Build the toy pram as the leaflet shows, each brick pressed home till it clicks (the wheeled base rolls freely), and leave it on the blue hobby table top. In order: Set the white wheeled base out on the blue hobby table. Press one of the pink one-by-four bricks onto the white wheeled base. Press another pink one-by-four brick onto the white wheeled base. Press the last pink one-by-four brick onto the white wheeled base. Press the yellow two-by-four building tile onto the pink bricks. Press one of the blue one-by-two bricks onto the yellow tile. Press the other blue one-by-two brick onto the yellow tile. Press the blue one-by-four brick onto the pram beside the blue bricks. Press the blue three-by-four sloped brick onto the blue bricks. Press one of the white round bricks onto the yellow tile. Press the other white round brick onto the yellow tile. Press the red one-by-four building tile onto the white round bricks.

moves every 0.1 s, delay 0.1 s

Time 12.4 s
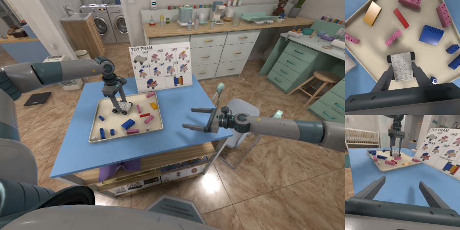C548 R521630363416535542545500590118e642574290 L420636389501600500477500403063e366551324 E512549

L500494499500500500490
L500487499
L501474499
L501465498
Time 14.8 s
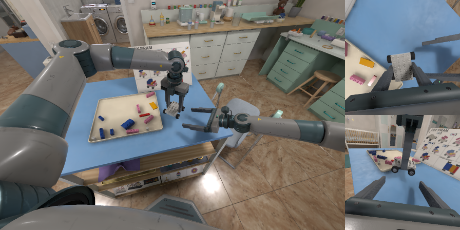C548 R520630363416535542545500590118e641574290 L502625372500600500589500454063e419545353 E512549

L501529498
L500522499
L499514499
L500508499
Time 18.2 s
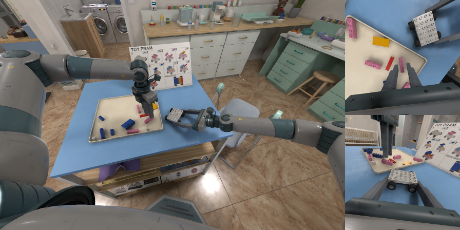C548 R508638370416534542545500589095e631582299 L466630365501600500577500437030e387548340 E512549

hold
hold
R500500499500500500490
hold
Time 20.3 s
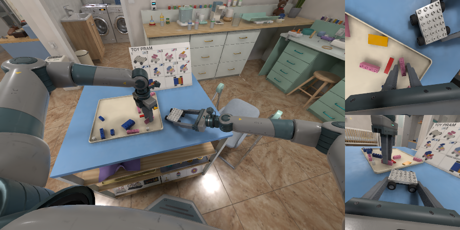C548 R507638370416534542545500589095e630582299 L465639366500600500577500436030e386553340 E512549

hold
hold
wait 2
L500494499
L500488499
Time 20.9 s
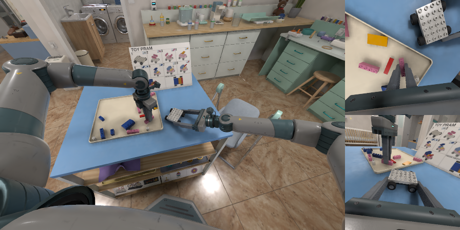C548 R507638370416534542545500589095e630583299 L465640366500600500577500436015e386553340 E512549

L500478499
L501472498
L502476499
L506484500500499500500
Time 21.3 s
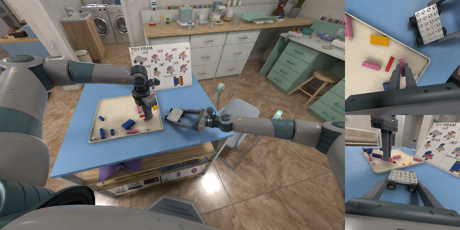C548 R507638370416534542545500589095e630583299 L465634365500600500577500436015e385550340 E512549

L517490501500497500500e516492509
L531492502500495500500
L549492503500493500500
L563494504500491500500
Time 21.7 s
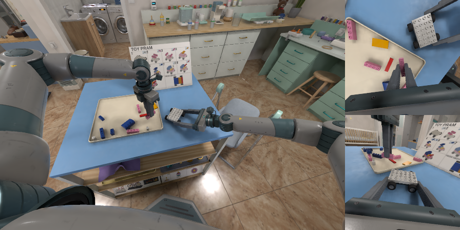C548 R508637370416535542545500589095e631581300 L470628366500600500578500438015e390546342 E512549

L571496505500489500500
L573498505500489500500
L567498504501490499500
L556499503501492499500
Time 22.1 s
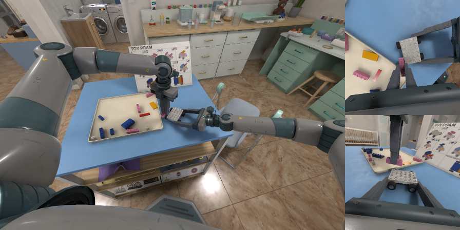C548 R507637370416534542545500589095e630581300 L492627368500600499585500448015e410546351 E512549

R500500498 L538499502501494499500e537500508
L522500501
L510500500
hold
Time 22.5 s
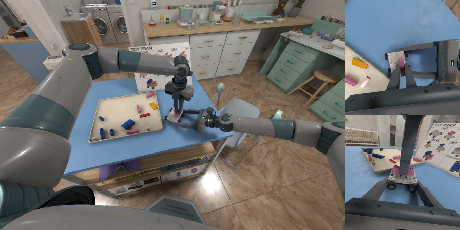C548 R507639370416534542545500589095e630583299 L508628369500600500589500455015e425548354 E512549

hold
hold
hold
hold
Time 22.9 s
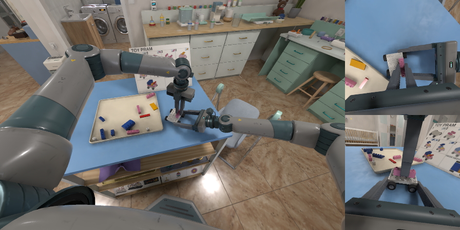C548 R507639370416534542545500589095e630584299 L509629369500600500589500455015e426549355 E512549

hold
L499501499500499500500
L499504500
L499507500
L499508499
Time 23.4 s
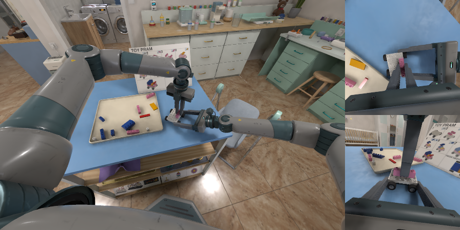C548 R507639370416534542545500589095e630584299 L509630369500600500590500455015e426549355 E512549

L499507499
L499507499
L500507500
L500507499
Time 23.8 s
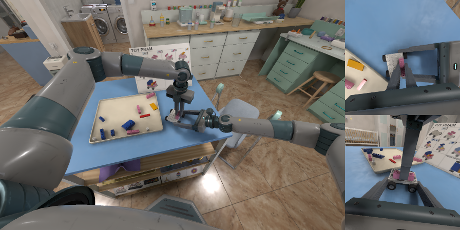C548 R507639370416534542545500589095e630584299 L509633369500600500590500456015e426551355 E512549

L500509499
L500511499
hold
hold
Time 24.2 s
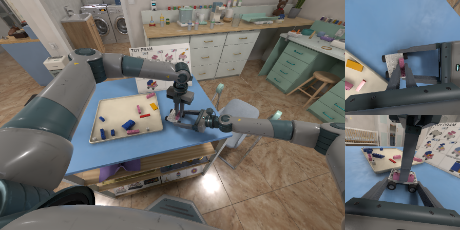C548 R507639370416535542545500589095e630584299 L509634370500600500590500455015e426552355 E512549

hold
L499504499
L499500499
L499499499
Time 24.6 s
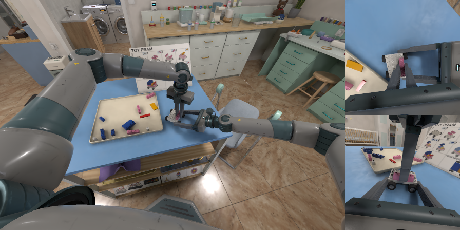C548 R507639370416534542545500589095e630584299 L509634370500600500590500455015e426552355 E512549

L500499499500500500515
hold
hold
hold
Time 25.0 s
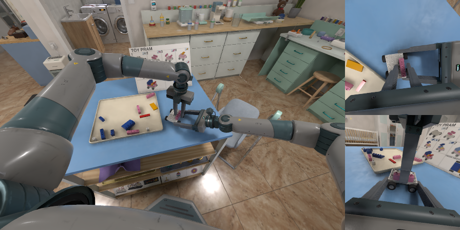C548 R507639370416534542545500589095e630584299 L509634369500600500590500455030e426551355 E512549

L500498499
L499493499
L499487499
L499480499
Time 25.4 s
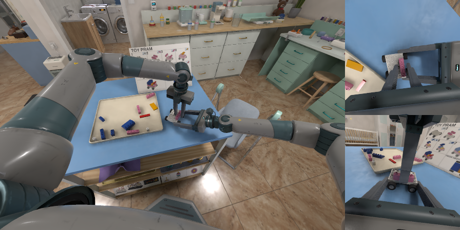C548 R507639370416534542545500589095e630584299 L509633369500600500590500455030e426551355 E512549

L499477499500499500500
L494482501500498500500
L487490503500495500500
L471497507500489500500
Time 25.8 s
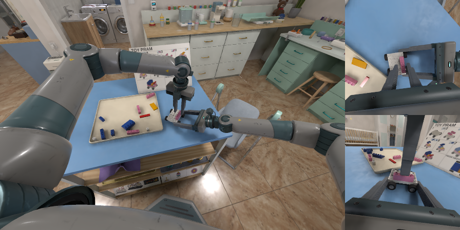C548 R507639370416534542545500589095e630584299 L508627369500600500590500456030e425548355 E512549

L455499512500483500500
L439499516500477500500
L429499519500474500500e444498483
L424501520500472500500
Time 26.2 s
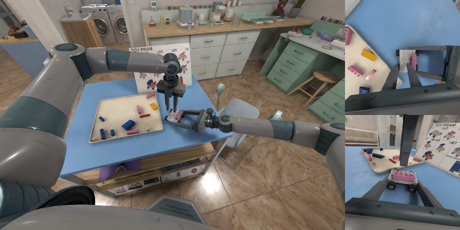C548 R507639370416534542545500589095e630584299 L495626373500600500596500473030e413547352 E512549

L423504520500471500500
L423509520500471500500
L424513520500471501500
L432512518500474501500
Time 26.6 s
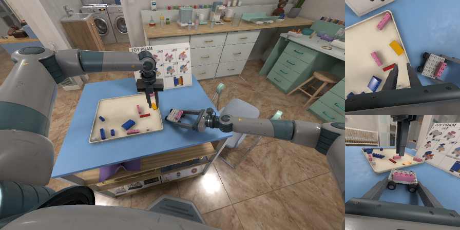C548 R507639370416534542545500589095e630583299 L469627380501600500600499506030e392547344 E512549

L443509515500479501500e470504481
L461505510500486500500e482500488
L477502506500491500500e490499493
L490500502e497501498
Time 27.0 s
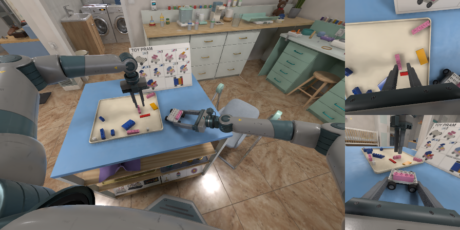C548 R508639370416534542545500589095e631584299 L448631386501600500595499533030e380550336 E512549

hold
hold
hold
L500502499
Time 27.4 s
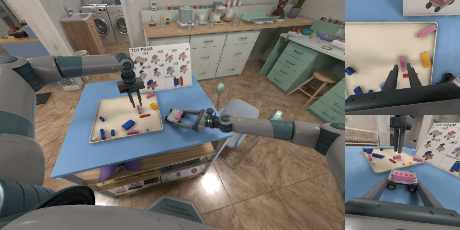C548 R508639370416534542545500589095e630584299 L446632387501600500593499536030e379550335 E512549

L500507499
L500516499
L501522499
L500521499
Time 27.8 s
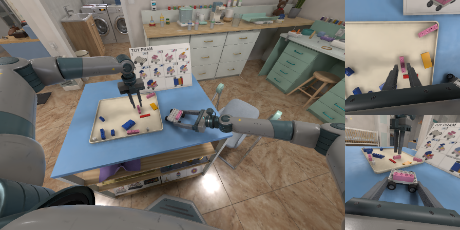C548 R508639370416534542545500589095e630584299 L446634387501600500593499536030e379551335 E512549

L500516499
hold
L501503499500501500470
hold
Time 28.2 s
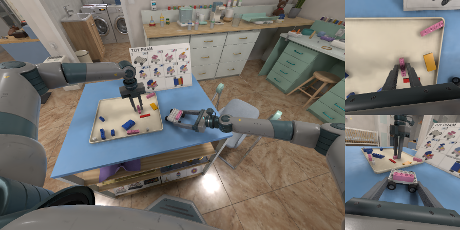C548 R508639370416534542545500589095e631584299 L445641387501600500593499536030e380554336 E512549

hold
L500499499
L500498499
L500493499
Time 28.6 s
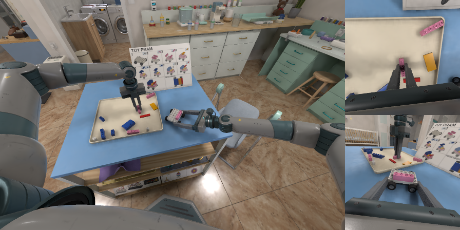C548 R508639370416534542545500589095e630584299 L446641387501600500594500535015e380554336 E512549

L500486499
L500477499
L501472499
L504476499500501501500
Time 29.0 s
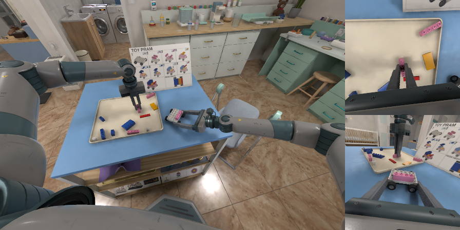C548 R508639370416534542545500589095e631584299 L445637387501600500594499535015e379553335 E512549

L509484497500503501500
L522488494500510500500
L537486491500517500500e523491515
L556482486500525500500
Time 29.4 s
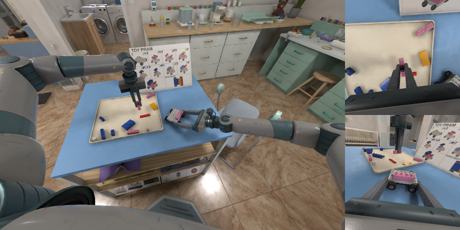C548 R508639370416534542545500589095e631584299 L448631386500600500595500532015e380550336 E512549

L569480483500530500500
L577485481500534500500
L579492480500535500500
L575497481500534500500
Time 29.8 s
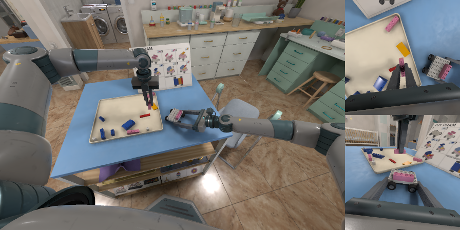C548 R507639370416534542545500589095e630584299 L470625382500600500600500499015e394546344 E512549

L568500483500531499500e556500520
L552504487500524499500
L536508490500516499500
L519512494500509499500
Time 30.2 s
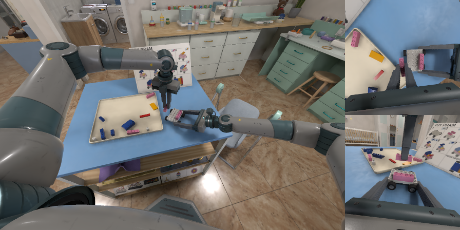C548 R507639370416534542545500589095e630584299 L493625376500600500593500462015e412546352 E512549

L508513497
L501509499
hold
hold
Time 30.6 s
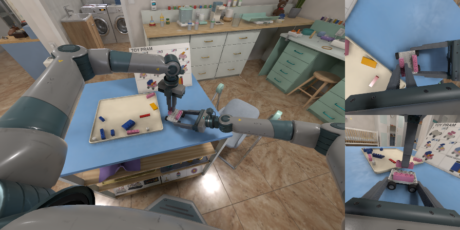C548 R507639370416534542545500589095e630584299 L498629375500600500589500455015e417548353 E512549

hold
L500502499
L500505499500499501500
L500507499
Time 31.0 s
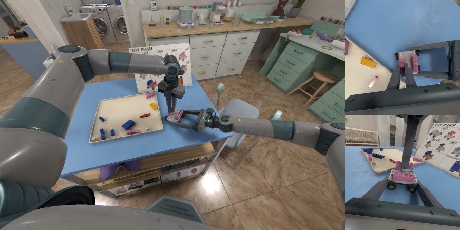C548 R507639370416534542545500589095e630584299 L498630375501600500589499455015e417549353 E512549

L500507499
L500507500
L500507500
L499507500
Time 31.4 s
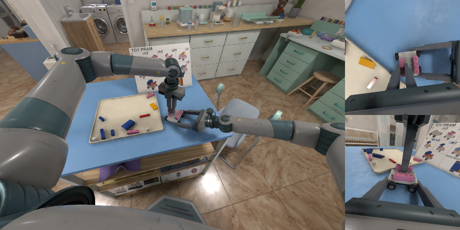C548 R507639370416534542545500589095e630584299 L498632375500600500590500456015e417550353 E512549

L499507499
L500510499
L500512499
hold
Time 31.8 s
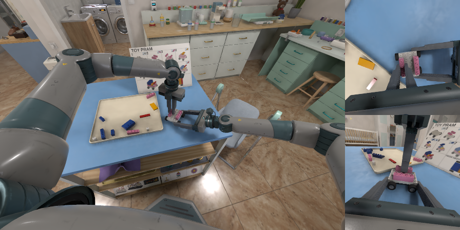C548 R507639370416534542545500589095e630584299 L498634375500600500590500456015e418551353 E512549

hold
hold
L499505499
L499500499
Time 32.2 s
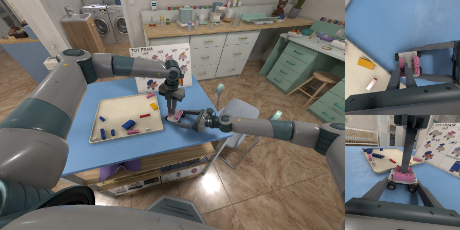C548 R508639370416534542545500589095e630584299 L498634375500600500590500456015e418552354 E512549

hold
L500499499500500500515
hold
hold
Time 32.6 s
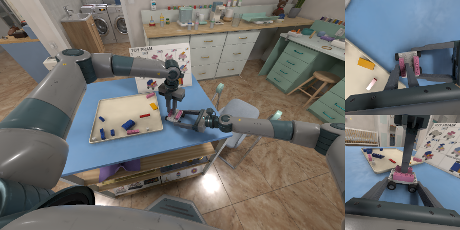C548 R507639370416534542545500589095e630584299 L498634375500600500590500456030e417551353 E512549

hold
hold
L499494499
L499488499
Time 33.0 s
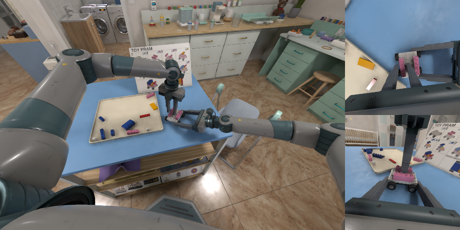C548 R507639370416534542545500589095e630584299 L498634375500600500590500456030e417551353 E512549

L499481499
L499477499
L497481502500501500500
L494489507500502500494
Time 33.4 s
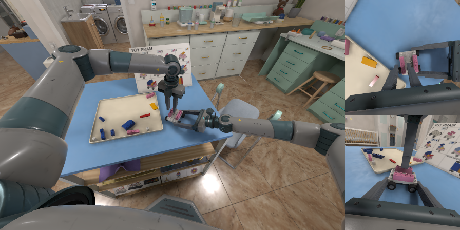C548 R507639370416534542545500589095e630584299 L498628375500600500590500456030e417549353 E512549

L485496518500505500500
L475498530500508500500
L464499542500511500500
L457499551500513500500
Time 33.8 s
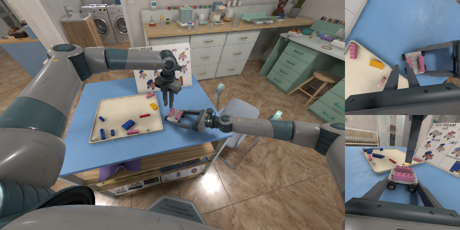C548 R507639370416534542545500589095e630584299 L492626382500600500586500450024e414548352 E512549

L452501556501515500500
L451503558501515500500e491502497
L451508557501515500500e496506499
L452512556501515500500
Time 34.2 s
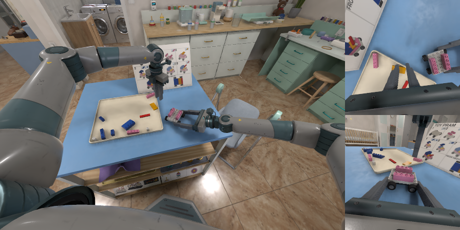C548 R507639370416534542545500589095e630584299 L476627401500600499576500436024e409549351 E512549

L458512550501514500500
L465510541501511500500
L476505528501508501500
L486502516
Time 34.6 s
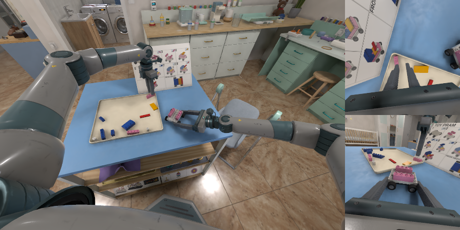C548 R508639370416534542545500589095e630584298 L462631418501600499566499425024e410552351 E512549

L494500507
hold
L500499500501500500500
hold
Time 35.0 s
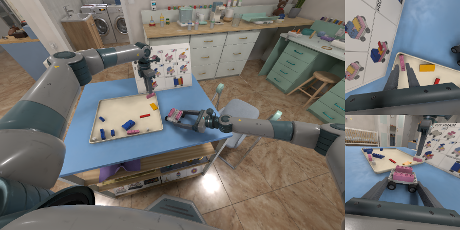C548 R507639370416534542545500589095e630584298 L459632421500600500564500423024e411553351 E512549

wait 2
L500499499
hold
L500500499500500500506
L501501499
L501502500
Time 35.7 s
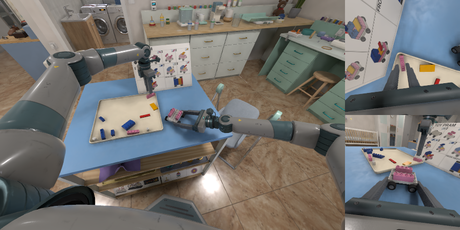C548 R507639370416534542545500589095e630584298 L460632421500600500564500423024e411553351 E512549

L501503500
L501504500
L501505500
L501509499
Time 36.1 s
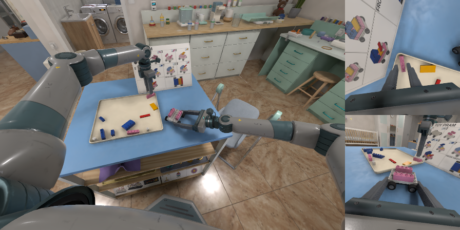C548 R507639370416534542545500589095e630584298 L460633421500600500564500423030e411554351 E512549

L500514499
L500516499
L500513499
L500507499
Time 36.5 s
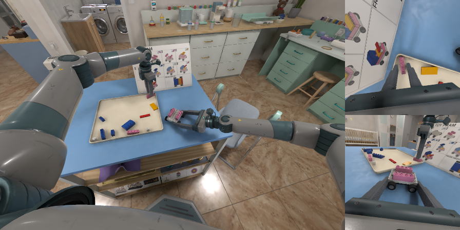C548 R507639370416534542545500589095e630584298 L460637421500600500564500423030e412556351 E512549

hold
L500500499500501500470
hold
hold
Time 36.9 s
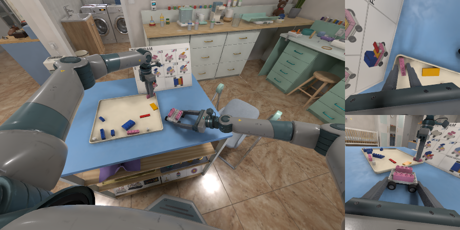C548 R507639370416534542545500589095e630584298 L460639421500600500563500423016e413557351 E512549

hold
L500497499
L500491499
L500483499
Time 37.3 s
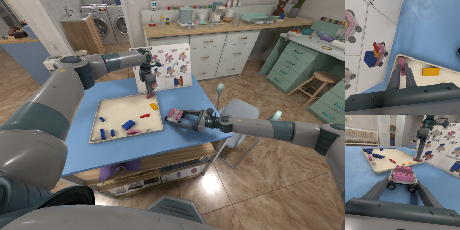C548 R507639370416534542545500589095e630584298 L460639421500600500563500422015e413557352 E512549

L500473498
L500472497
L502479496500501500500
L507489489500505500500
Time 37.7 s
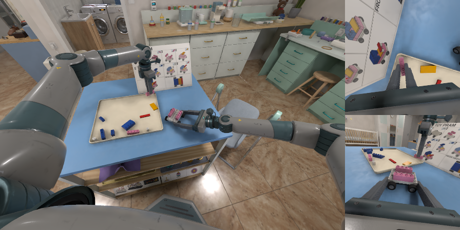C548 R507639370416534542545500589095e630584298 L460632421500600500563500422015e411553351 E512549

L514493478500512500500
L523492464500520500500
L532488450500527500500
L538485440499532500500
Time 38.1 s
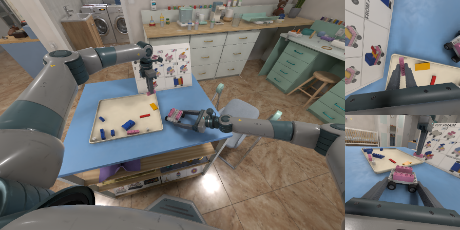C549 R507639370416534542545500589095e630584298 L464629415500600501553501415015e408551350 E512549

Re499501501 L542483434499536500500e498488499
L543486433499537500500
L544491432499538500500
L544496432498537500500
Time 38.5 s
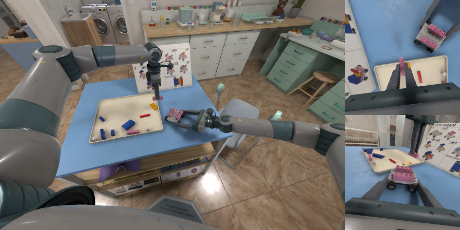C548 R507639370416534542545500589095e630584299 L478624395500600502516502401015e406547349 E512549

L543498433498537500500
L539500440499533500500
L532501449499528500500
L523503463499520500500
